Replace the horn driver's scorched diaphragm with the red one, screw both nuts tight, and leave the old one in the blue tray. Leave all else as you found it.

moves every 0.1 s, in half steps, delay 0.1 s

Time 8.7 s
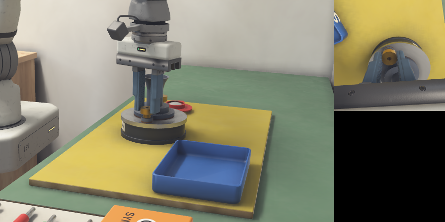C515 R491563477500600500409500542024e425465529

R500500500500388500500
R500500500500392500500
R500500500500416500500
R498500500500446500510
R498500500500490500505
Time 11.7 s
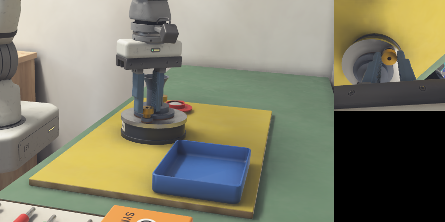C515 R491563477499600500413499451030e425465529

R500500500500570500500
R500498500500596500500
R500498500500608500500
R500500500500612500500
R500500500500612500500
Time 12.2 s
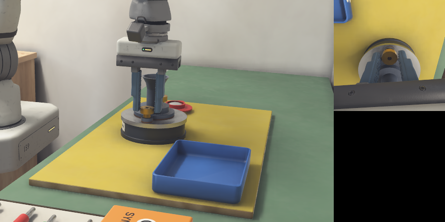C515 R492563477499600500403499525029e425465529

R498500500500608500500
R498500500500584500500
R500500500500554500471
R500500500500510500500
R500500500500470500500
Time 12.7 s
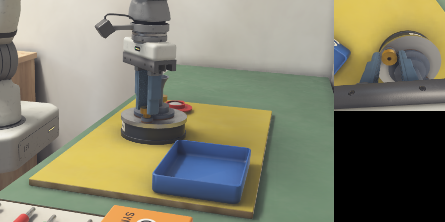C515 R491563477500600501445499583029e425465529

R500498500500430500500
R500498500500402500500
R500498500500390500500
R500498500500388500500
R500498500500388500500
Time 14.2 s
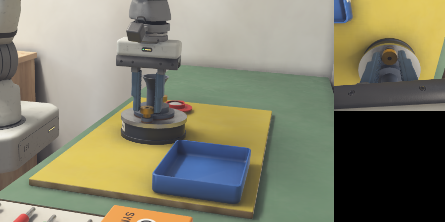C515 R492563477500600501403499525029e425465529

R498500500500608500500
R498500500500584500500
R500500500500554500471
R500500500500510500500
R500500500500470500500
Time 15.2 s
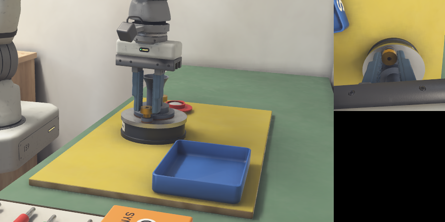C515 R491563477500600501402500522025e425465529

R500500500500394500500
R500500500500416500500
R500500500500446500510
R500500500500490500504
R500500500500530500500
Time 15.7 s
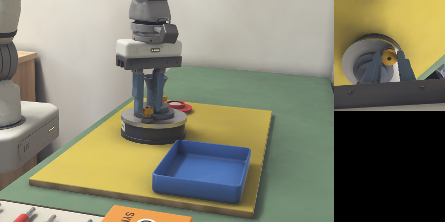C515 R491563477499600500413500451029e425465529

R500500500500570500500
R500498500500598500500
R500498500500610500500
R500500500500610500500
R498500500500610500500
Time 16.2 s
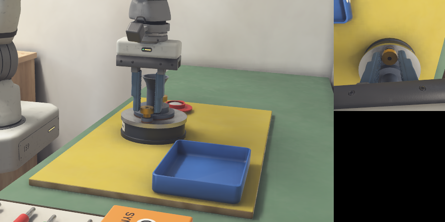C515 R492563477500600501403500525029e425465529

R498500500500608500500
R500500500500584500500
R500500500500556502500
R500500500500530502500
R500498500500510500500
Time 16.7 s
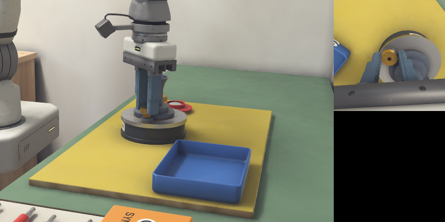C515 R491563477499600500447499585029e425465529

hold
R500500500
R500500500500496500471
R500500500500480500500
R500500500500460500500
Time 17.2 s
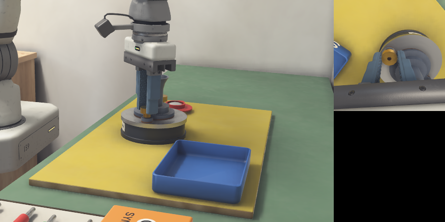C515 R491563477499600500446499584026e425465529

R500500500500430500500
R500500500500404500500
R500500500500392500500
R500500500500388500500
R500500500500388500500
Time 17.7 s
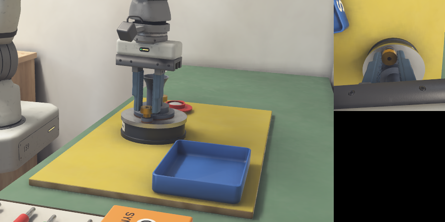C515 R491563477499600500403499522025e425465529

R500500500500392500500
R500500500500416500500
R500500500500446500510
R500500500500490500504
R500500500500530500500
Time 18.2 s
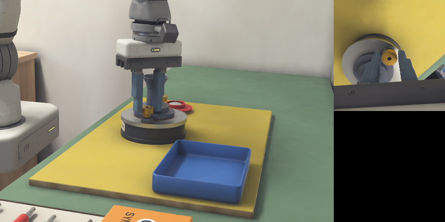C515 R491563477499600500413500451033e425465529

R500500500500570500500
R500500500500598500500
R500500500500610500500
R500498500500610500500
R500498500500610500500
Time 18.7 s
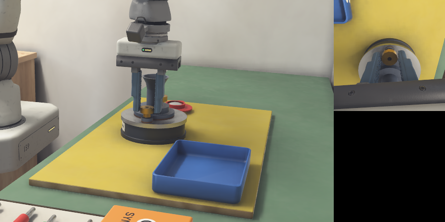C515 R492563477499600500403499525029e425465529

R500500500500608500500
R500500500500584500500
R500500500500554500471
R500500500500510500500
R498500500500470500500
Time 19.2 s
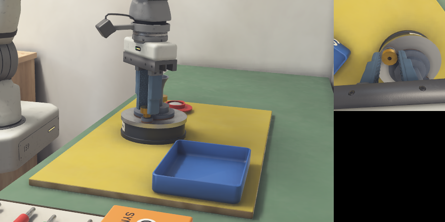C515 R492563477500600500445499583028e425465529

R500500500500430500500
R500500500500402500500
R500500500500390500500
R500500500500388500500
R500500500500390500500
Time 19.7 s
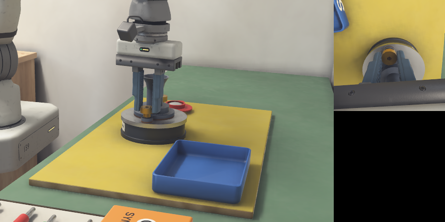C515 R491563477499600500402499522024e425465529

R500500498500394500500
R500500498500416500500
R500500500500446500510
R500500500500490500505
R500500500500530500500
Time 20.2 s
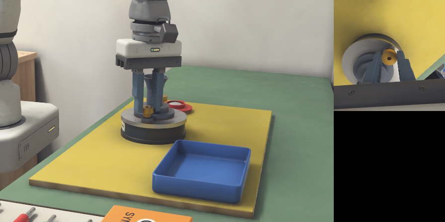C515 R491563477499600500413500451024e425465529

R500500500500568500500
R500500500500596500500
R500500500500610500500
R500500500500612500500
R500500500500612500500
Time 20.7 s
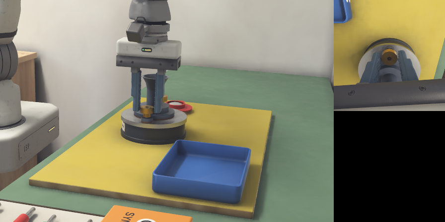C515 R491563477500600500403499525029e425465529

R500498500500606500500
R500498500500584500500
R500500500500554500471
R500500500500510500500
R500500500500470500500
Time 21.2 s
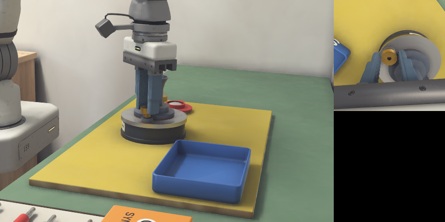C515 R492563477500600500445500583026e425465529

R500500500500430500500
R500500500500404500500
R500500500500392500500
R500500500500388500500
R500500500500388500500
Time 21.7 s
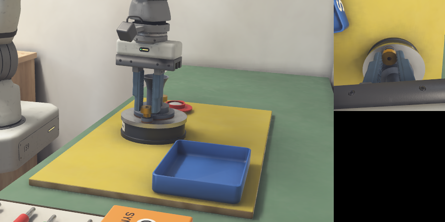C515 R491563477500600500403500522023e425465529

R500500500500392500500
R500500500500416500500
R500500500500446500510
R500500500500490500506
R500500500500530500500
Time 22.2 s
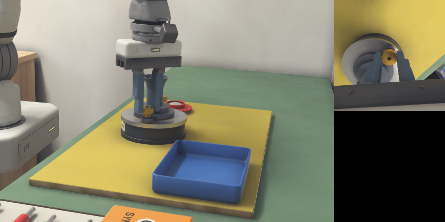C515 R491563477500600500413500451023e425465529

R500500500500570500500
R500500500500596500500
R500500500500608500500
R500500500500612500500
R500498500500612500500
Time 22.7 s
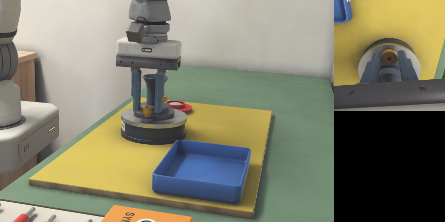C515 R491563477500600500403500525029e425465529

R500498500500606500500
R500500500500584500500
R500500500500558500500
R500500500500530500500
hold
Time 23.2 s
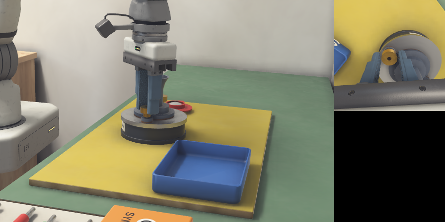C515 R492563477500600500447500585029e425465529

hold
R500500500500480500471
R498500500500458500500
R498500500500428500500
R500498500500404500500
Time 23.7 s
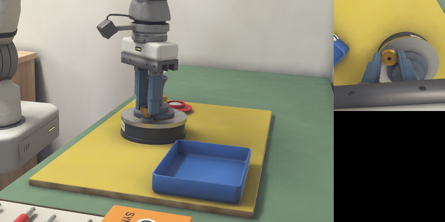C515 R491563477500600500431500573025e425465529

R500498500500392500500
R500498500500388500500
R500500500500388500500
R500500500500392500500
R500500500500416500500
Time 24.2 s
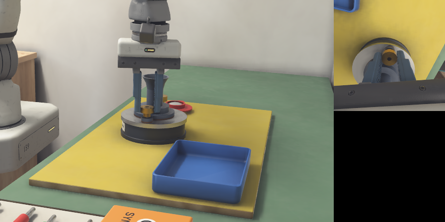C515 R491563477500600500402500482024e425465529

R500500500500446500510
R500500500500490500505
R500500500500530500500
R500500500500570500500
R500498500500596500500
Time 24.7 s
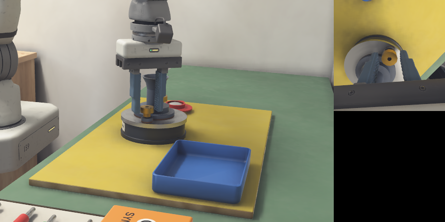C515 R491563477500600501406500467034e425465529

R500498500500608500500
R500500500500612500500
R500500500500612502500
R500500500500606502500
R500500500500584500500
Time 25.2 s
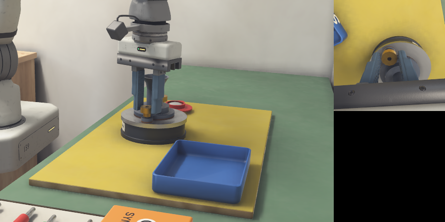C515 R491563477499600500421499561029e425465529

R500500500500554500471
R500500500500510500500
R500500500500470500500
R500500500500432500500
R500500500500404500500
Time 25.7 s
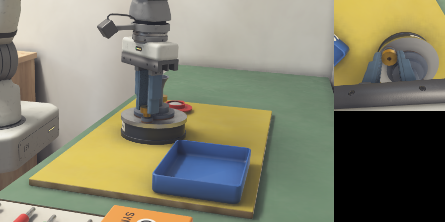C515 R491563477499600500432499573025e425465529

R500500500500390500500
R500500500500388500500
R500500500500388500500
R500500500500392500500
R500500500502416500500
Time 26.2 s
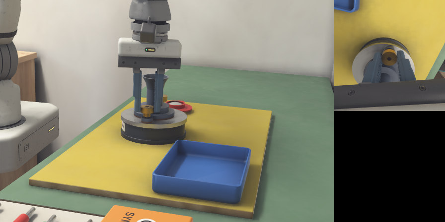C515 R491563477499600500402499481025e425465529

R500500500502446500510
R500500500500490500504
R500500500500530500500
R500500500500570500500
R500500500500598500500
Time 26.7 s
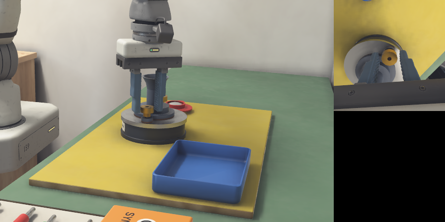C515 R491563477499600500406499467029e425465529

R500500500500608500500
R500500500500610500500
R500500500500612500500
R500500500500608500500
R500498500500584500500
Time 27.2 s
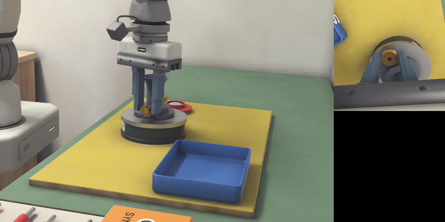C515 R492563477500600501421499562029e425465529

R500498500500554500471
R500500500500510500500
R500500500500470500500
R500500500500430500500
R500500500500402500500
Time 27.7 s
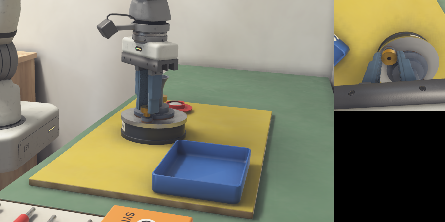C515 R492563477500600501432499573025e425465529

R500500500500390500500
R500500500500388500500
R500500500500388500500
R500500500500394500500
R500500500500416500500
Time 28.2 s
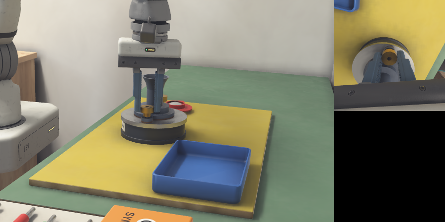C515 R491563477499600501402499481025e425465529

R500500500500446500510
R500500500500490500504
R500500500500530500500
R500500500500570500500
R500500500500598500500
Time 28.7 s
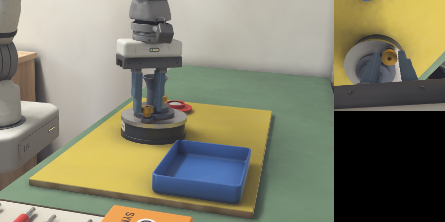C515 R491563477499600500406499466029e425465529

R500500500500608500500
R500500500500610500500
R500500500500612500500
R500500500500608500500
R500500500500584500500
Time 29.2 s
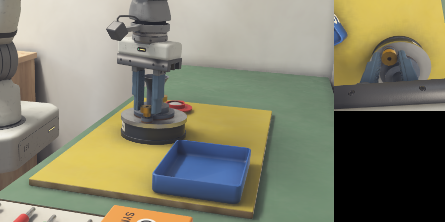C515 R492563477500600501421499562029e425465529

R498498500500556500500
R498498500500528500500
R500500500500510500500
hold
hold
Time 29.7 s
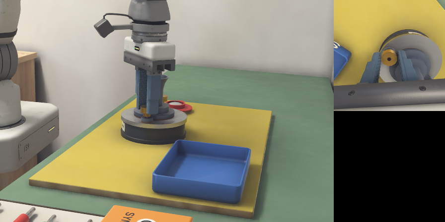C515 R491563477500600501448500586029e425465529

R500498500500480500471
R500498500500458500500
R500500500500428500500
R500500500500404500500
R500500500500392500500
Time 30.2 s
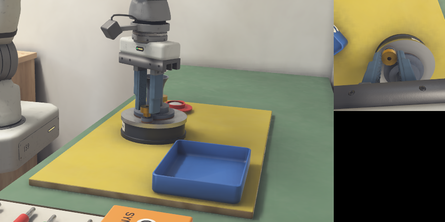C515 R492563477500600501419499559025e425465529

R500500500500388500500
R500500498500388500500
R500500498500392500500
R500500498500416500500
R500500498500446500510
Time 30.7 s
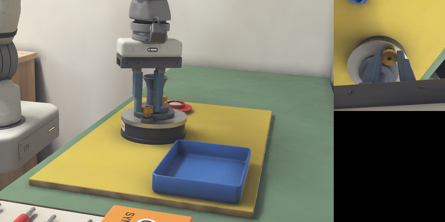C515 R491563477499600501407500464024e425465529

R500500500500490500505
R500500500500530500500
R500500500500570500500
R500500500500598500500
R500500500500610500500
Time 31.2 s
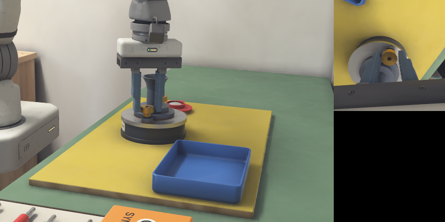C515 R491563477500600501401500485029e425465529

R500500500500612500500
R500500500500610500500
R500500500500606502500
R500500500500584502500
R500500500500554500471
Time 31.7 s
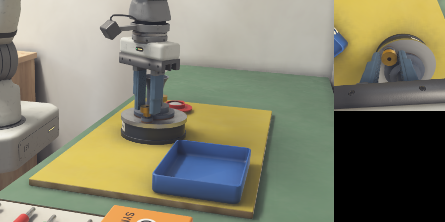C515 R491563477499600501433499574029e425465529

R500500500500510500500
R500498500500470500500
R500500500500430500500
R500500500500404500500
R500500500500392500500
